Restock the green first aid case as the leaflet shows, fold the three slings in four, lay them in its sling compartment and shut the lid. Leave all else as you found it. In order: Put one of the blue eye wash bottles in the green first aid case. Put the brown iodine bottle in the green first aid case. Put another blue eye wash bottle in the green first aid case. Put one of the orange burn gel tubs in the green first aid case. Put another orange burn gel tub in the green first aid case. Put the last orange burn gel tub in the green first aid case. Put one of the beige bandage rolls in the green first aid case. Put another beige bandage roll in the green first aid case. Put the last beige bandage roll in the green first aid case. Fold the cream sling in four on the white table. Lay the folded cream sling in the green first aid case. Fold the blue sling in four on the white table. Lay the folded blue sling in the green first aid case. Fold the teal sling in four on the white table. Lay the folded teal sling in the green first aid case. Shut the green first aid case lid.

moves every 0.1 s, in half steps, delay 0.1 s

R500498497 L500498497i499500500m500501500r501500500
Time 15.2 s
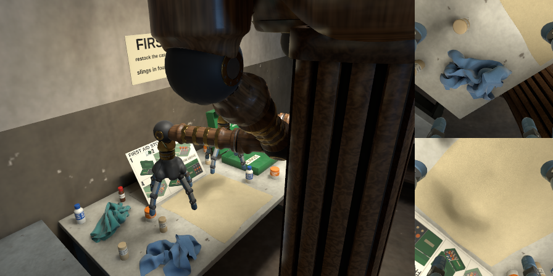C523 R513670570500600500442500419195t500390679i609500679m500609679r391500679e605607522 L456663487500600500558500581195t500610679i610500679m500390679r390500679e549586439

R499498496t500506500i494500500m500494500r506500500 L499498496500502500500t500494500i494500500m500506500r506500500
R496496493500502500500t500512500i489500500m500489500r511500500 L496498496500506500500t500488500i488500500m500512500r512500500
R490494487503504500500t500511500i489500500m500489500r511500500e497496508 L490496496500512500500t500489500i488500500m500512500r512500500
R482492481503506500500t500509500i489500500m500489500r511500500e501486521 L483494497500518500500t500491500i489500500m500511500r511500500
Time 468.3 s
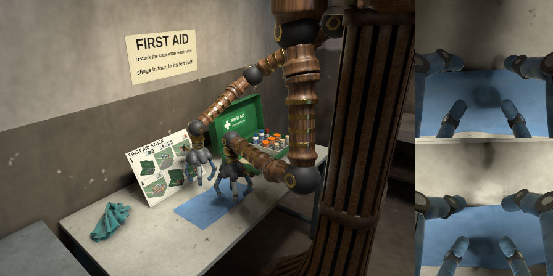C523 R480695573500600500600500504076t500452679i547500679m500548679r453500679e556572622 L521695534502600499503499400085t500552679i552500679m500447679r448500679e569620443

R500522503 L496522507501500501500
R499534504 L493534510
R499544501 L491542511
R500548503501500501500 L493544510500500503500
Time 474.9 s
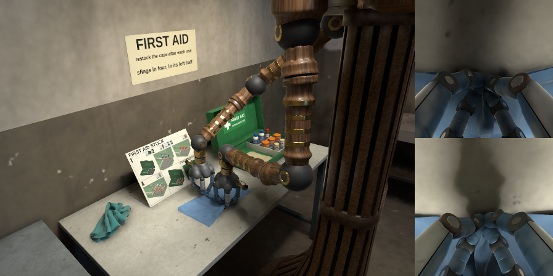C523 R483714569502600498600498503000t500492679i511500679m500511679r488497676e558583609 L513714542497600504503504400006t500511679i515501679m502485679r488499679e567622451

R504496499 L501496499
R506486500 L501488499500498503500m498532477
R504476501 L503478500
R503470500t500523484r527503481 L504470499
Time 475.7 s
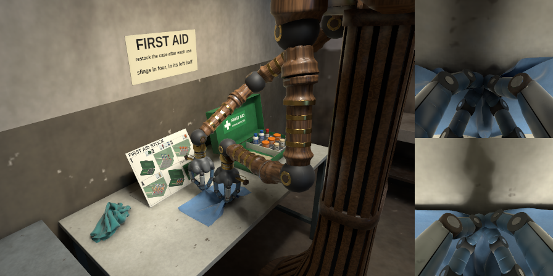C523 R484707569503600497600497504000t500492679i511501679m500511680r488497676e558580615 L513706542496600504503504400005t500511679i514500679m502486678r488499679e568621449

R501464501 L503466500
R501464501499500499500e493482516 L503466500499498501500
R503468500e493482513 L503468500
R503470500 L503470500
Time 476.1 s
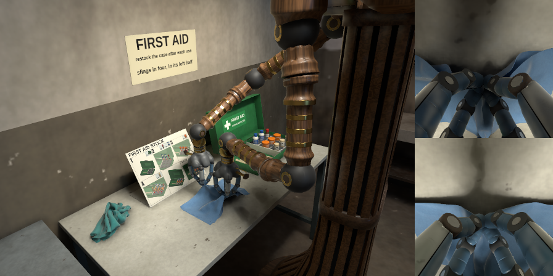C523 R483699569503600497600497504000t500492679i511501679m500511680r488497676e558576620 L513699542496600504504504400005t500511679i514500679m502486678r488499679e568621448

R503474500 L501474501
R504482501 L503482500
R503488500 L503488500
hold
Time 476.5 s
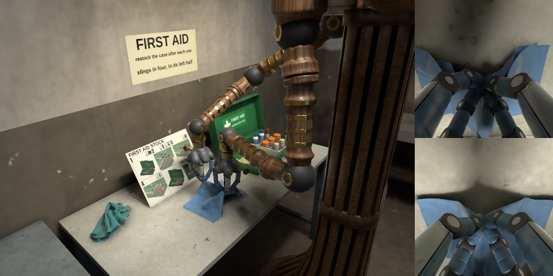C523 R484693569503600497600497504000t500492679i511501679m500511680r488497676e558574623 L513692542495600504504504400005t500511679i514500679m502486678r488499679e568621448

hold
R503498500
hold
hold
R503490500499500499500 L503492500
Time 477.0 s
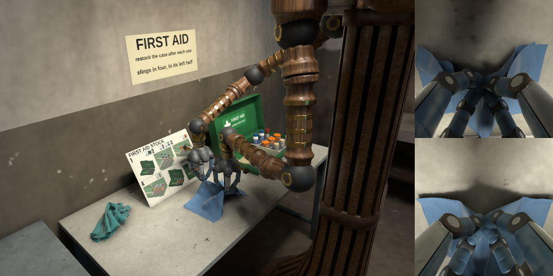C523 R483692569504600497600497504000t500492679i511501679m500511680r488497676e558573623 L513692542495600503504504400005t500511679i514500679m502486678r488499679e568621448

R503482500 L503482500
R501468501 L504468499501500501500
R503452503499500499500 L506454500
R501440504497500497500 L506442500501500501500
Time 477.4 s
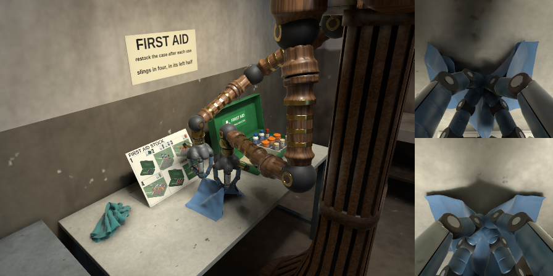C523 R483687569504600496600496505000t500492679i511501679m500511680r488497676e558572625 L513687542495600504504504400005t500511679i514500679m502486678r488499679e568621448

R501434501497500497500e494470523 L506436500503500503500
R501432501497500497500e491466523 L506434500
R501432501499500496500e494468520 L506434497501500501500
R504434504496502496500e497472520 L506434500501502501500
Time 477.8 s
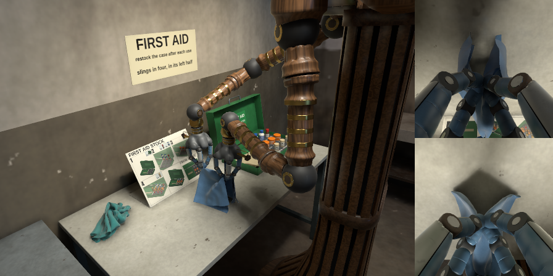C523 R483672570506600494600494505000t500492679i511501679m500511680r488497676e558565631 L514672542493600506504506400005t500511679i514500679m502486678r488499679e568621447

R508438511496504496500 L507438504501504501500
R518446524497510497500 L513448513501508501500
R529454536497516497500 L515456518501514501500
R538462547496520496500 L517460526503520503500
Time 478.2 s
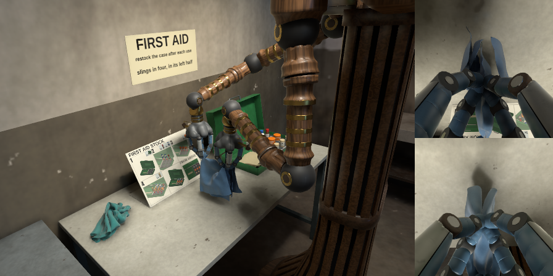C523 R486659573507599492600493499000t500492679i510501679m500511680r488497676e560560638 L515660543492599509499509400005t500511679i514500679m502486678r488499679e568621449

R542468551496522496500 L517466528501522504500
R545474554497524497500e551494551 L515474533500524503500
R543482555499526499500e556492551 L514482534500526503500
R545490557497526500500 L511490537500526503500
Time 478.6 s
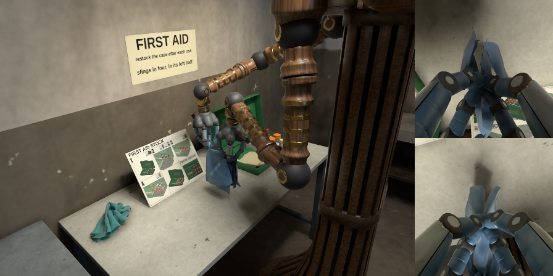C523 R494653585507599488598491482000t500492679i510501679m500511680r488497676e571558650 L518653550492599511481509402005t500511679i514501679m502486678r488499679e566622454

R546492558499528501500 L511494540499528501500
R549494558499528501500 L510494538499528501500
R549496558499528501500 L508494540500528503500
R549496555499528501500 L508496542500528503500
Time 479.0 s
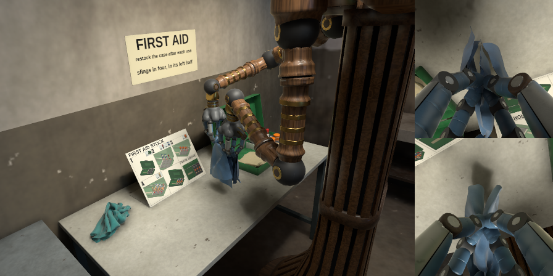C523 R504651599502599485592492461000t500492679i510501678m500511680r488497676e587559661 L520652559493599512460508408005t500511679i515501679m502486678r488499679e564624462

R548494554500528503500e572500530 L507496544500528503500
R546496553501528501500 L507494544500528503500
R546496553501526501500 L507494544500528503500
R546498550500524500500 L507496547500526503500
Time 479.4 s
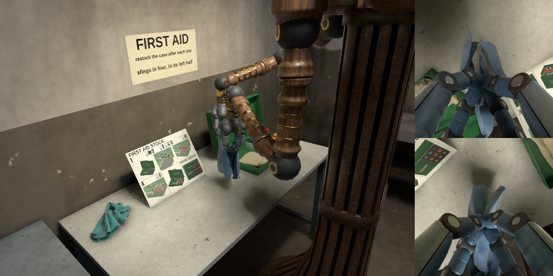C523 R513651610497599485583494444000t500492679i510501678m500511680r488497676e604560669 L521651568493599513443507418005t500511679i515501679m503486678r489499679e563624472

R545496551501524501500 L508498548500524503500
R545498551501524501500 L507498550500524503500
R545498548503526500500 L507498550500524503500
R545498548503526500500 L508498551499524501500
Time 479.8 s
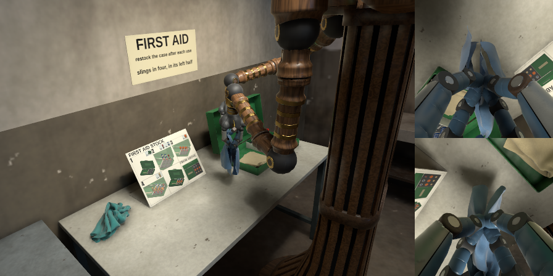C523 R524651624493599487569495427000t500492679i510501678m500511680r488497676e621561672 L522651581494599513427505432005t500511679i515501679m503486678r489499679e563624482

R544498547503524500500 L508498551499524501500
R544498547503524500500e558494505 L507496552500524503500
R544496544503524500500e557494503 L507496552500524503500
R542498543503524500500e557496500 L508496554500524503500
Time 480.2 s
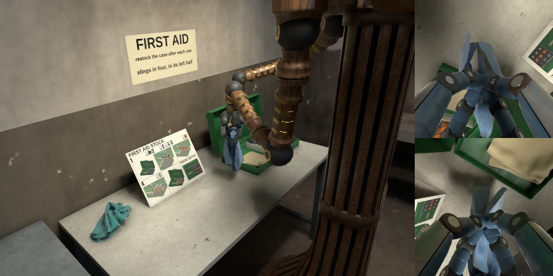C523 R532650634490599490555497417000t500492679i510501678m500511680r488497676e636561674 L524651592495599512416503445005t500511679i515501679m503486678r489499679e563623494

R541498544503522500500 L508498554500524503500
R536496546503520500500 L508498557501522501500e505486557
R534498545501520499500 L507498558501518501500
R531500548501518499500 L508496559501516501500
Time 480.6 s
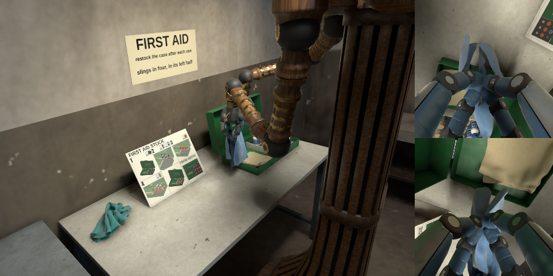C523 R542650646488599494538499408000t500492679i510501678m500511680r488497676e649560674 L525651607496599513407501463005t500511679i515501679m503486678r489498679e563620506

R529498550501516499500 L507496561501516501500
R529498550501516499500 L508498562500518500500
R528498548503518500500 L508498562500518500500
R528498548503518500500 L508496562501516501500
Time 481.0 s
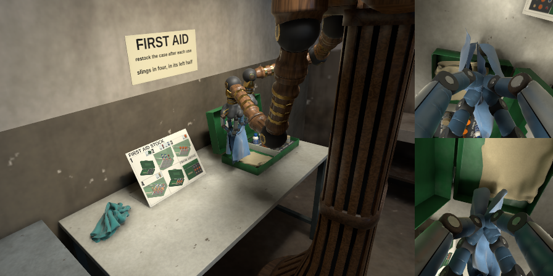C523 R548650657488599495527499404000t500492679i510501678m500511680r488497676e657559673 L527651620498599512404501474005t500511679i515501679m503486678r489498679e563616519

R529496550500516500500 L508496562501516501500
R527496550500514500500 L509498561501514501500
R525498551501514499500 L509498564501512501500
R522500554503512497500 L509498564500510500500e501460564
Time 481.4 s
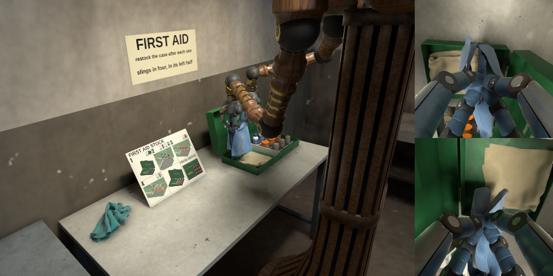C523 R554650670487599497514499401000t500492679i510501678m500511680r488497676e664558672 L528651637499599512401500487005t500511679i515501679m503486678r489498679e561609531

R519500554503508497500 L508498562500508500500
R515500550500506497500 L510498555500508500500
R512498541500506497500 L508498548500506500500
R508498528501504499500 L507498533
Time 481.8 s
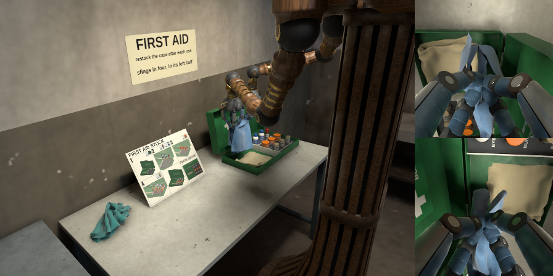C523 R558651683489599498507499400000t500492679i510501678m500511680r488497676e666556672 L530651651500600510400500494005t500511679i515501679m503486678r490498679e561601543

R506498514 L503498517501502501500
R503496503 L501498504
R501496499
hold
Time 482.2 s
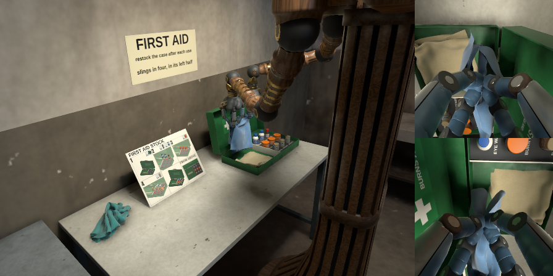C523 R559651686490599499506500400000t500492679i510501678m500511680r488497676e666555672 L530651655499600510400500495005t500511679i515501679m503486678r490498679e560597548

hold
hold
hold
R499498496500502500500 L500498494
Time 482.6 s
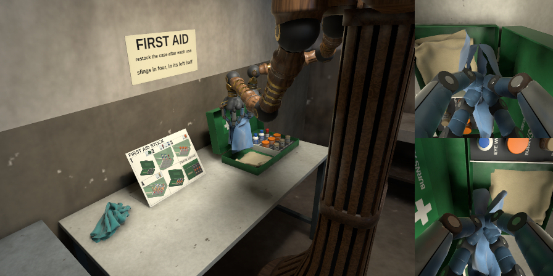C523 R559651686490599499506500400000t500492679i510501678m500511680r488497676e666555672 L531651655499599510400500495005t500511679i515501679m503486678r490498679e560597548

R499498493 L499496493
hold
hold
R500498497
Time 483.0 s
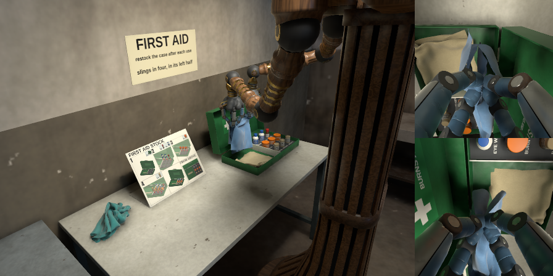C523 R559651686490599499505500400000t500492679i510501678m500511680r488497676e666556672 L530651654499599510400500495005t500511679i515501679m503486678r490498679e560598548

hold
hold
hold
hold
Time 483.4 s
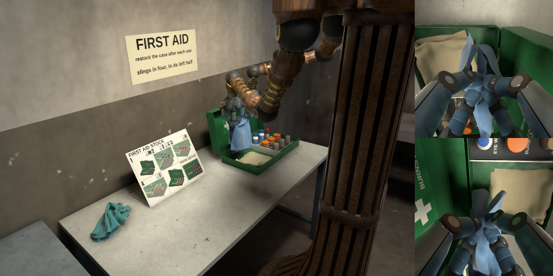C523 R558651686490599499505500400000t500492679i510501678m500511680r488497676e666556672 L530651654499599510400500495005t500511679i515501679m503486678r490498679e560598548

hold
hold
hold
hold
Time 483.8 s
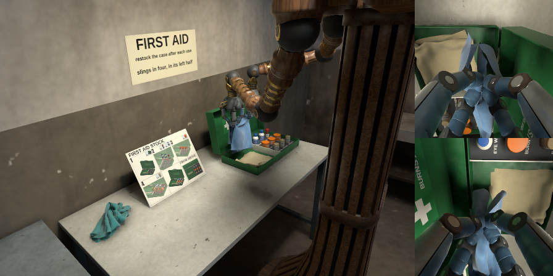C523 R558651686490599499505500400000t500492679i510501678m500511680r488497676e666556672 L530651654499599510400500495005t500511679i515501679m503486678r490498679e560598548

hold
Lt500508500i506499501
hold
Lt500508500i506498501
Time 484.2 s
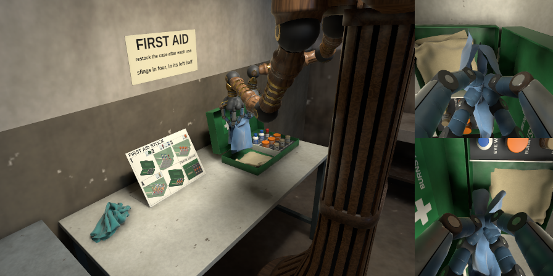C523 R558651686490599499505500400000t500492679i510501678m500511680r488497676e666556672 L530651654499599510400500495007t500516679i517504680m504488677r490501678e560598548

Lt500508499i506495500
Lt500508499i506494500
Lt500508499i506494500
Lt500508499i506495500
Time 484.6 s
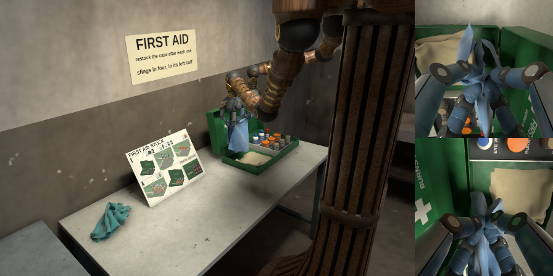C523 R558651686490599499505499400000t500492678i510501678m499511680r488498676e666556672 L530651655499599510400500495013t500528679i529504682m512496672r498509673e560597548

Li506497500
Lt500503500i506498499
Li504499499r522490482
Li501499498
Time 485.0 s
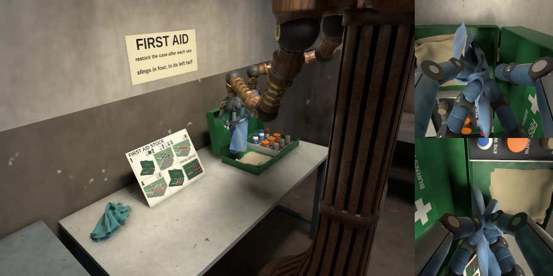C523 R558651686490599499505499400000t500492678i510502678m499511680r488498676e666556672 L530651655499599510400500495018t500535679i536500681m513498671r500510672e560597548

Li498500498
hold
hold
hold
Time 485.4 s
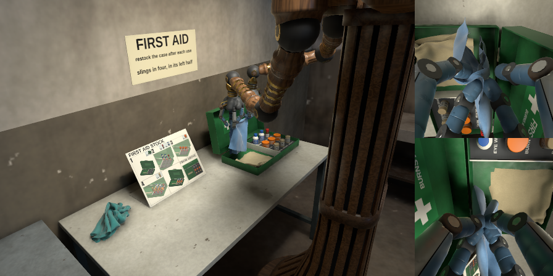C523 R558651686490599499505499400000t500492678i510502678m499511680r488498676e666556672 L530651655499599510400500495017t500535679i536500679m513498671r500510672e560597548

hold
hold
hold
hold
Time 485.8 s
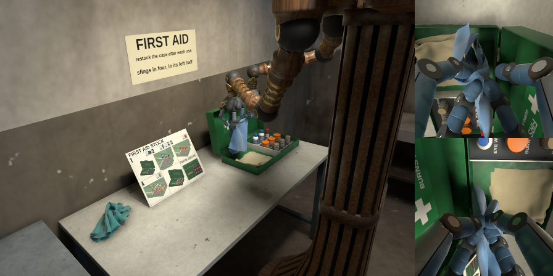C523 R558651686490599499505499400000t500492678i510502678m499511680r488498676e666556672 L530651655499599510400500495017t500535679i536500679m513498671r500510672e560597548

hold
hold
hold
hold
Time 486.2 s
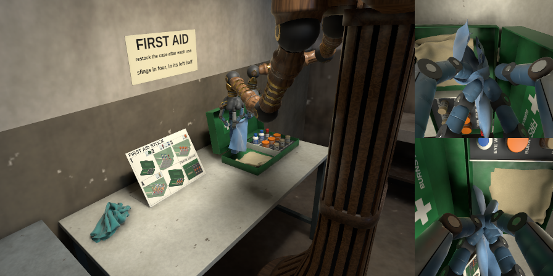C523 R558651686490599499505499400000t500492678i510502678m499511680r488498676e666556672 L530651655499599510400500495017t500535679i536500679m513498671r500510672e560597548

hold
hold
hold
hold
